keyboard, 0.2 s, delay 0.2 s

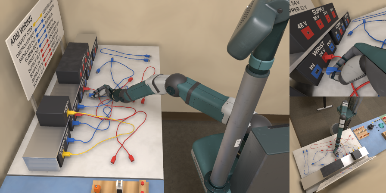R -277 981 1119, -90 43 -5, -1 10 100, 2, tips 15 35 124, 16 59 126, 7 45 63. Base. Camera 1814, 1 66 75, 100 -1 0

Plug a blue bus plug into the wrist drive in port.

> a7 f1 w1 x2
